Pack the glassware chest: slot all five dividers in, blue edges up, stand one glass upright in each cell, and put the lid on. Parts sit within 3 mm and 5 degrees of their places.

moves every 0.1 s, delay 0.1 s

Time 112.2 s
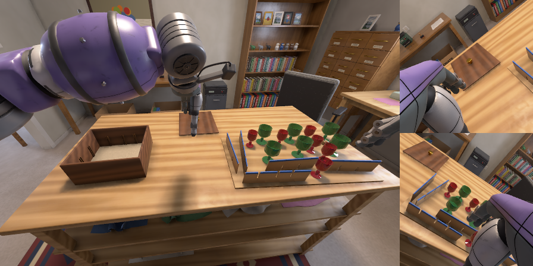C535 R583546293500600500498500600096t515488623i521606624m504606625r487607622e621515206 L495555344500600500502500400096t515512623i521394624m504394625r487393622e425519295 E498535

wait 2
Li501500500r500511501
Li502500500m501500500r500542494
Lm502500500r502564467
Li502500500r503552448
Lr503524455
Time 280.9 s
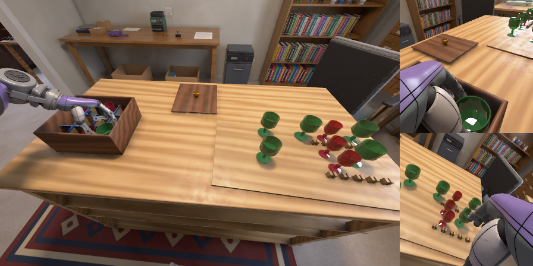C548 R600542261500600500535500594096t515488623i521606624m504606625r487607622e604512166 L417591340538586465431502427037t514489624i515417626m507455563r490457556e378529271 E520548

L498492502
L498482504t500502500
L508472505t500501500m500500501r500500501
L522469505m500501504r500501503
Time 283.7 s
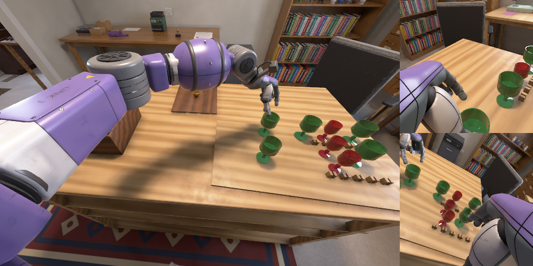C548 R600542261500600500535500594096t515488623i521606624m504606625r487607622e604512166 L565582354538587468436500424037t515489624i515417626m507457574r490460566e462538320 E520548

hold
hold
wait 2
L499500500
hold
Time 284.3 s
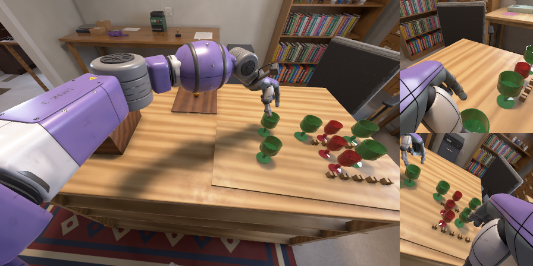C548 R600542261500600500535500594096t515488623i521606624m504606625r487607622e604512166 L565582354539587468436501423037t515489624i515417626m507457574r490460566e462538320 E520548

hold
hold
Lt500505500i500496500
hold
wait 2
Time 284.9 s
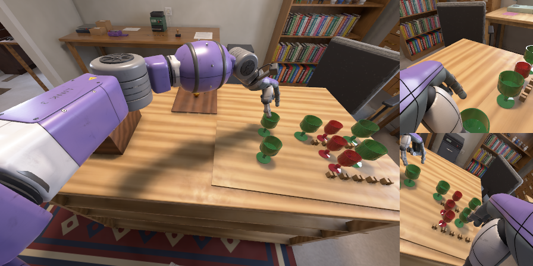C548 R600542261500600500535500594096t515488623i521606624m504606625r487607622e604512166 L565582354539587468436501423043t515493624i515413626m507457574r490460566e462538320 E520548

L500503500
L500509500
L499514500
L499515501
L500514501
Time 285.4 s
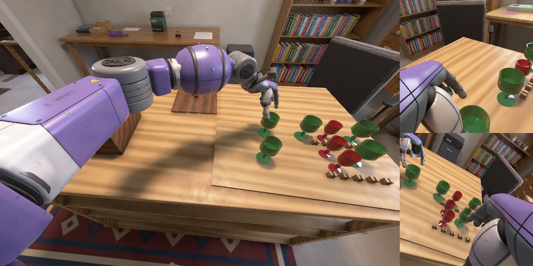C548 R600542261500600500535500594096t515488623i521606624m504606625r487607622e604512166 L565586354539587468436500423044t515494624i515413626m507457574r490460566e462540320 E520548

L501512500
L500510500
hold
hold
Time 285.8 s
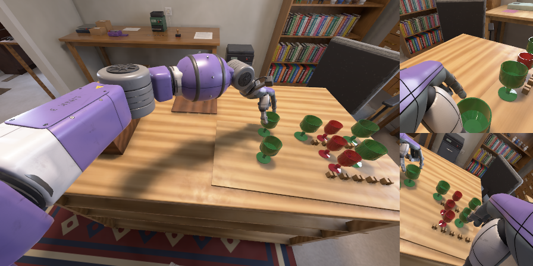C548 R600542261500600500535500594096t515488623i521606624m504606625r487607622e604512166 L565590354539587468436501423044t515494624i515413626m507457574r490460566e463542319 E520548

hold
Lt500494500i500504500
hold
Li500504500
Lt500496500i500504500
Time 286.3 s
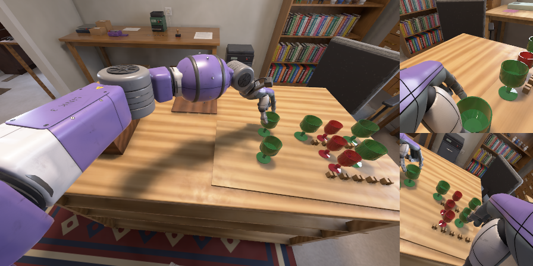C548 R600542261500600500535500594096t515488623i521606624m504606625r487607622e604512166 L565590355539587468436501423036t515489624i515417626m507457574r490460566e463543319 E520548

Li500505500
Lt500496500
Lt500498500i500502500
Lt501493499i501507499m500500498r500500499
Lt501488499i501512499m500500497r500500497
Lt501487499i501512499m500500497
L500495500t501486498i501514498m500500497r500500497
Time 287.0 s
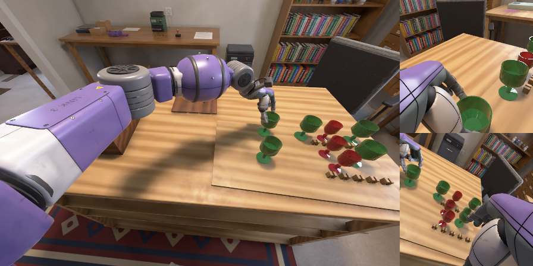C548 R600542261500600500535500594096t515488623i521606624m504606625r487607622e604512166 L565590355539587468436501423033t515487624i515420625m507457572r490460564e463543319 E520548

L500485500m500500497r500500497
L500470500m500500497e498482503
L500456500m500500497r500500497e499474504
L499446500e498470503
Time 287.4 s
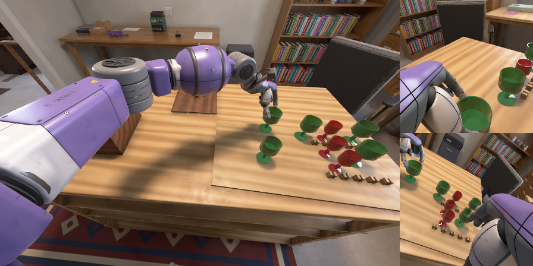C548 R600542261500600500535500594096t515488623i521606624m504606625r487607622e604512166 L565582355539587468436501423033t515486624i515421625m507457569r490460560e462539320 E520548

L499441500t501486499m500500497r500499497
L486447501500498500500
L463464504499494500500m500500497r500499498
L441481506499490500500e443487500
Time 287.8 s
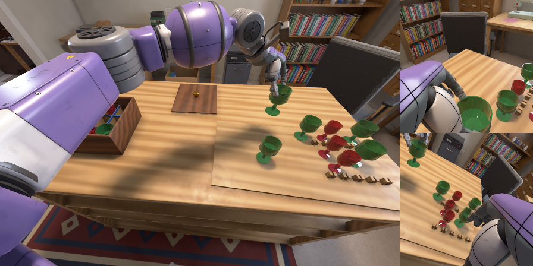C548 R600542261500600500535500594096t515488623i521606624m504606625r487607622e604512166 L558559355540587470439500421033t515487624i515421625m507457565r490459557e454526321 E520548

L431492507500489500500m500499498r500499499e435492495
L428499507500488500500e433497489
L427502507499488500500e436500484
L427501507499488500500e439502479
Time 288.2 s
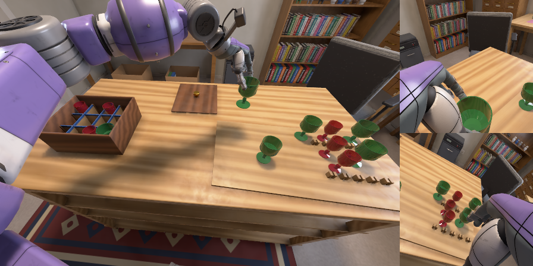C548 R600542261500600500535500594096t515488623i521606624m504606625r487607622e604512166 L529557359545586477453501411033t515487624i515421625m507456563r490458556e427524317 E520548

L427501508500488500500e444501475
L428501507500488501500
L429501507500487501500
L429502507499483500500
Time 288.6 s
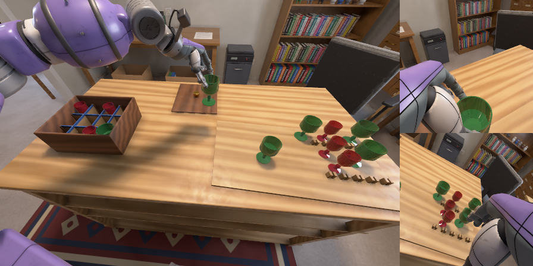C548 R600542261500600500535500594096t515488623i521606624m504606625r487607622e604512166 L499558362548587486471501404033t515487624i515421625m507456563r490458556e405525306 E520548

L428501507499479500500
L429500506500477500500
L429501506500474501500
L429501506500472501500
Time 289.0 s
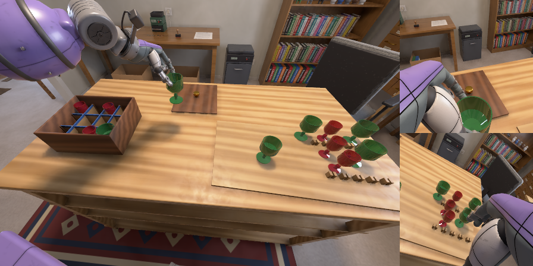C548 R600542261500600500535500594096t515488623i521606624m504606625r487607622e605512166 L469558366550586502503501400033t515487624i515421625m507456563r490458556e389527290 E520548

L429500506500472500500
L429500506500472500500
L430501506499472501500t500485498m500499499r500499499
L432501506499473501500
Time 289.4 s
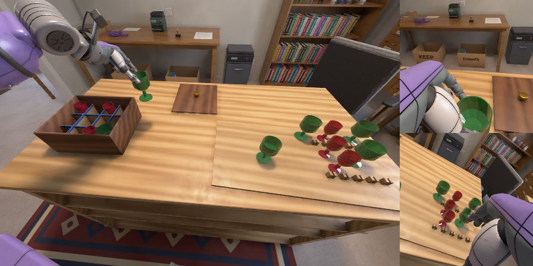C548 R600542261500600500535500594096t515488623i521606624m504606625r487607622e605512166 L443558369547586520538501408033t515487624i515421625m507456563r490458556e383528280 E520548

L439502505500476500500
L456506504500482500500
L474511503500489501500
L490512501
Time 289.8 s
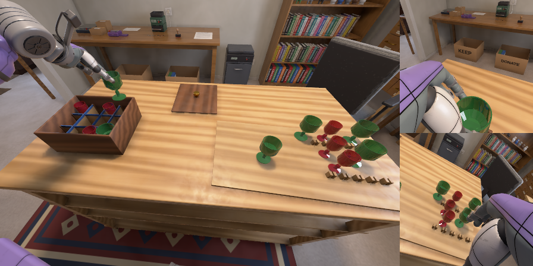C548 R600542261500600500535500594096t515488623i521606624m504606625r487607622e605512166 L420561372538586533565500424034t514486624i515421625m507455562r490457555e379528272 E520548

L498507500500499500500
hold
hold
L500500500500500501500
hold
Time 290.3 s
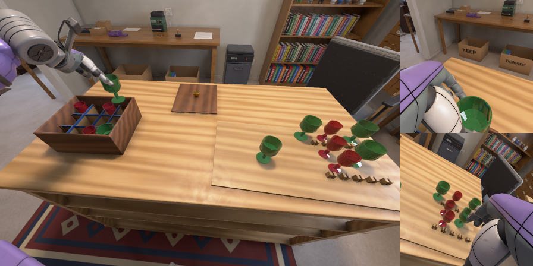C548 R600542261500600500535500594096t515488623i521606624m504606625r487607622e605512166 L419562372538586533566500425034t514486624i515421625m507455562r490457555e379529272 E520548

hold
L500507500501500498500
L500516500501500497500
L500525499
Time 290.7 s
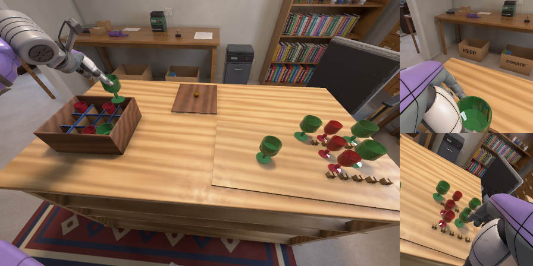C548 R600542261500600500535500594096t515488623i521606624m504606625r487607622e604512166 L419564372538586534566500425034t514486624i515421625m507455562r490457555e378529271 E520548

L500530499
L500532500
L500532500
L500527500
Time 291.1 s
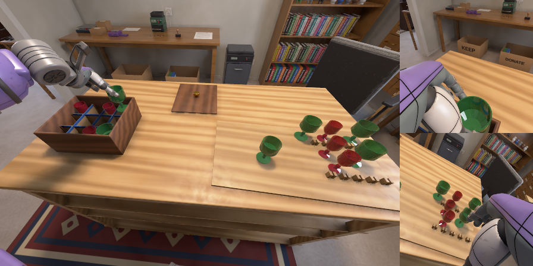C548 R600542261500600500535500594096t515488623i521606624m504606625r487607622e604512166 L419577372539585534566500425034t514486624i515421625m507455562r490457555e379529271 E520548

L500524500
L500521500
L500518500
L500515499
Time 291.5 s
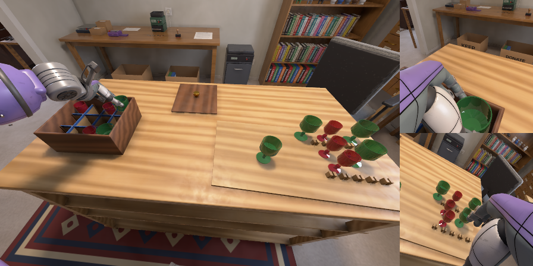C548 R600542261500600500535500594096t515488623i521606624m504606625r487607622e604512166 L419587372539585534566499425034t514486624i515421625m507455562r490457555e379530273 E520548

L500511500
L500506500
hold
hold
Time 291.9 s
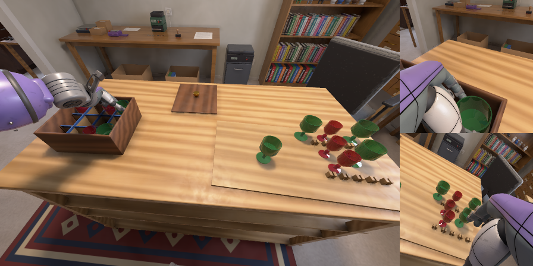C548 R600542261500600500535500594096t515488623i521606624m504606625r487607622e604512166 L419591372539585534566500425034t514486624i515421625m507455562r490457555e379531273 E520548

L500501500t501493499i501507499
Lt500501500i500501500
Li500499500
Lt500501500i500498500
Lt500502500i500498500
L500500500i500498500
hold
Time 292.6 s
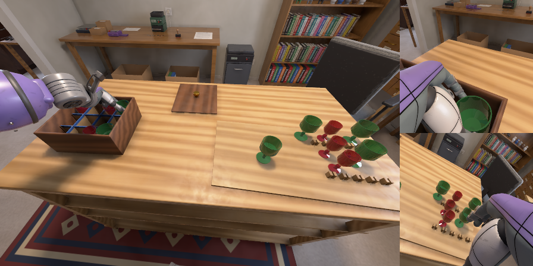C548 R600542261500600500535500594096t515488623i521606624m504606625r487607622e604512166 L419591372539585534566500425038t514490624i515418625m507455562r490457555e379531273 E520548

Lm500501504r500501503
Lm500502507r500501505
Lt501500500m500501508r500501506
Lm500501507r500501505
L499495499m500500505r500501505
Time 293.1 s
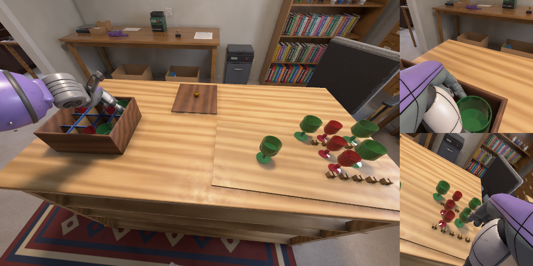C548 R600542261500600500535500594096t515488623i521606624m504606625r487607622e604512166 L419591372539585534566500425038t515490624i515417625m507456571r490458561e379531273 E520548

L497487497t500499500r500501504
L501476496500502500500r500501503
L512466495498505502500
L531469492496510505500m500500501
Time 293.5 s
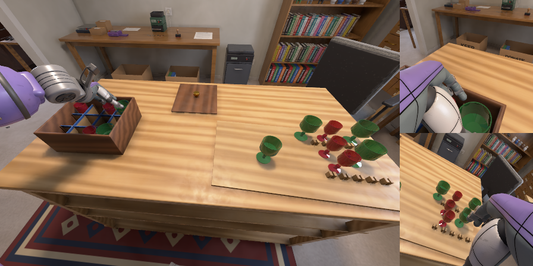C548 R600542261500600500535500594096t515488623i521606624m504606625r487607622e605512166 L419584370540586533565500424037t515489624i515417625m507456573r490460565e379530271 E520548

L552482488494517509500
L565496485493522511500
L570500484493524512500
L572500483494524513500e522503540
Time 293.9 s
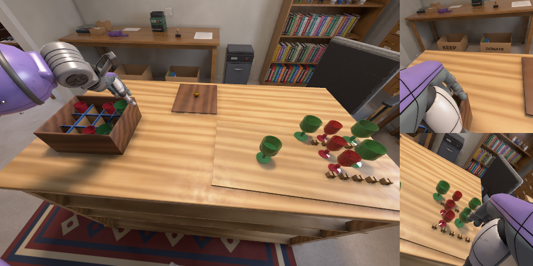C548 R600542261500600500535500594096t515488623i521606624m504606625r487607622e605512166 L445578363532594514540500408037t515489624i515417625m507456574r490460566e383531281 E520548

L569500483496523514500e528500542
L571500482497524514500e535498545
L571501482497524514500
L571501481499524514500
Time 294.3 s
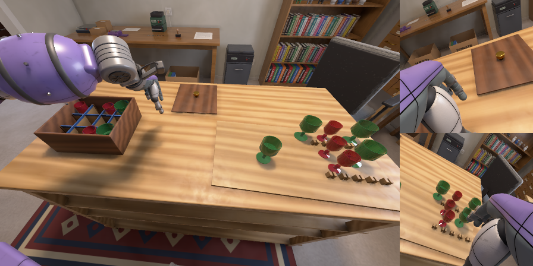C548 R600542261500600500535500594096t515488623i521606624m504606625r487607622e605512166 L472578355515599501507500400037t515489624i515417625m507456574r490460566e397531299 E520548

L571500481500524514500
L571501480501524514500e559497538
L571500481503523514500e563494533
L571501480504523513500e566493527
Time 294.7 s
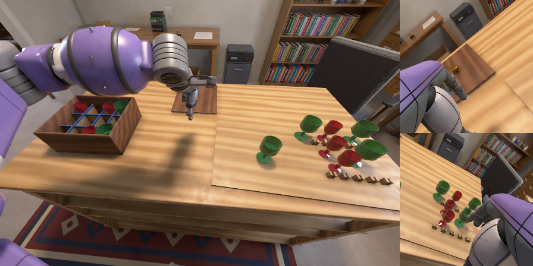C548 R600542261500600500535500594096t515488623i521606624m504606625r487607622e605512166 L497578348497600500477500403037t515489624i515417625m507456574r490460566e414530312 E520548

L571501480505523513500e569494520
L569501479506523512500e570494513
L570501478508524512500e570494507
L570502478509524511500e568496501
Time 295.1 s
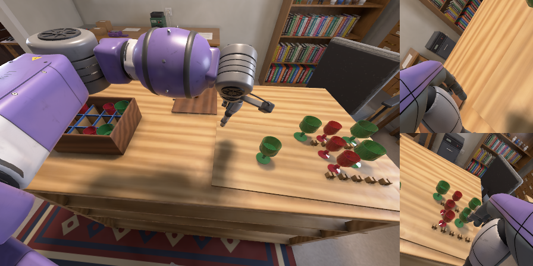C548 R600543261500600500535500594096t515488623i521606624m504606625r487607622e605512166 L529579339478597514443499418037t515489624i515417625m507456574r490460566e450527321 E520548

L570501478510524510500e567494494
L565502479509522509500e560495489
L558501482509520507500e552495486
L545501486508516505500
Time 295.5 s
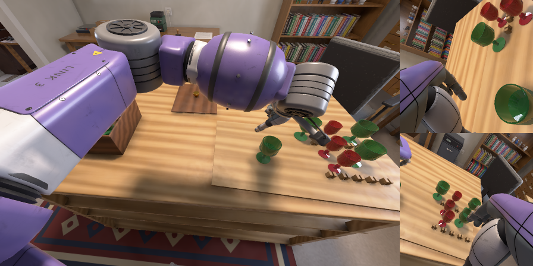C548 R600543261500600500535500594096t515488623i521606624m504606625r487607622e604512166 L556579331473590535420499440037t515489624i515417625m507456574r490460566e477525317 E520548

L532500490506512503500
L518500495503507501500
L508501498
hold
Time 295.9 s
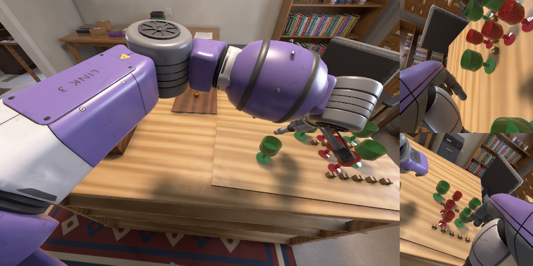C548 R600542261500600500535500594096t515488623i521606624m504606625r487607622e604512166 L566579328474586543414500450037t515489624i515417625m507456574r490460566e484525314 E520548

hold
hold
B500499500
B501495500
B503489500
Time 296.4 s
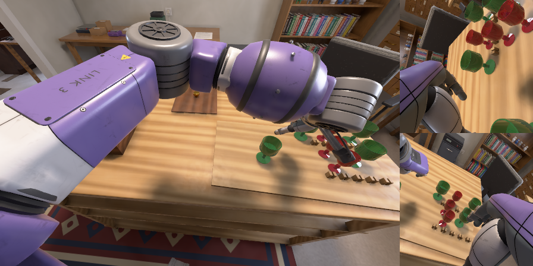C548 R600542261500600500535500594096t515488623i521606624m504606625r487607622e605512166 L566579328475587543414500450037t515489624i515417625m507456574r490460566e485525314 E520548

B505483500
B507477500
B508473499
B510468499
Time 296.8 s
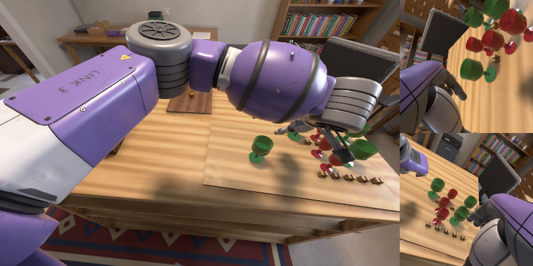C548 R600542261500600500535500594096t515488623i521606624m504606625r487607622e605512166 L566579328475587543414500450037t515489624i515417625m507456574r490460566e484525314 E520548

B510466499
B511463500
B511463500
B511463500
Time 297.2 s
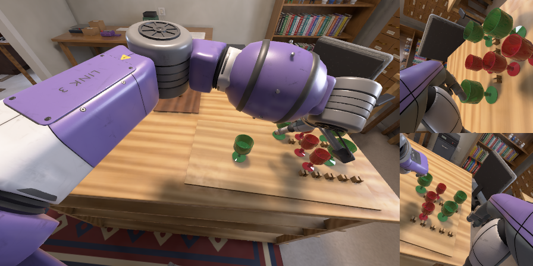C548 R600542261500600500535500594096t515488623i521606624m504606625r487607622e605512166 L566579328475587543414500450037t515489624i515417625m507456574r490460566e484525314 E520548

B510465499
B510466499
B509469499
B508472500
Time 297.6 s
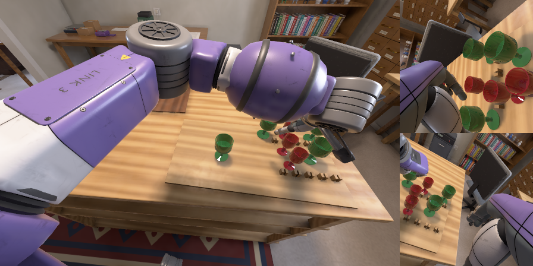C548 R600542261500600500535500594096t515488623i521606624m504606625r487607622e603512166 L566579328475587543414500450037t515489624i515417625m507456574r490460566e482525314 E520548

B507477500
B505482500
B503488500
hold
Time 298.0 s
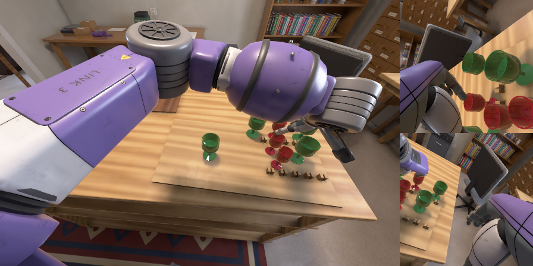C548 R600543261500600500535500594096t515488623i521606624m504606625r487607622e604512166 L566579328475587543414500449037t515489624i515417625m507456574r490460566e484525314 E520548

hold
hold
hold
hold
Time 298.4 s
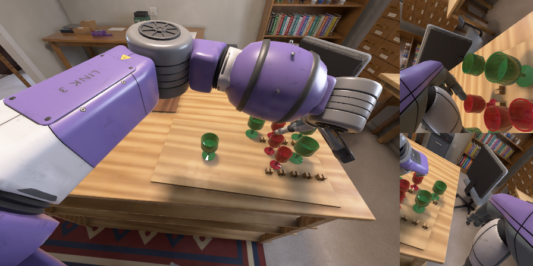C548 R600542261500600500535500594096t515488623i521606624m504606625r487607622e605512166 L566579328475587543414500450037t515489624i515417625m507456574r490460566e484525314 E520548

Lt500499500i500502500
hold
Lt501494500i501507500m500500499r500500499
Lt500497500i500502500m499500500r500500501
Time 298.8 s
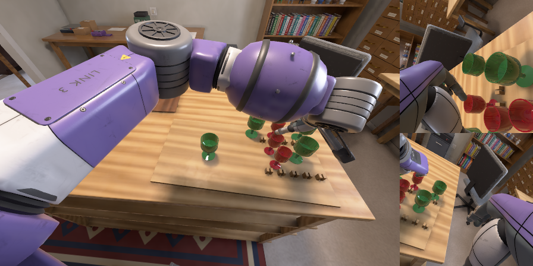C548 R600542261500600500535500594096t515488623i521606624m504606625r487607622e605512166 L566579328475587543414500450036t515489624i515419625m507456574r490460566e484525314 E520548

Lt500496500i500504500r499500500
L500506500t500501500i500499500r500500501
L500515500t500501500
L500523500t500501500
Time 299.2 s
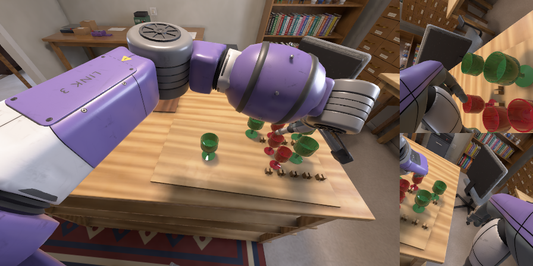C548 R600542261500600500535500594096t515488623i521606624m504606625r487607622e605512166 L566582328475587543414500450031t515486624i515422625m506456574r490460566e484527314 E520548

L500526501
L500524500
L500519500
L500512500
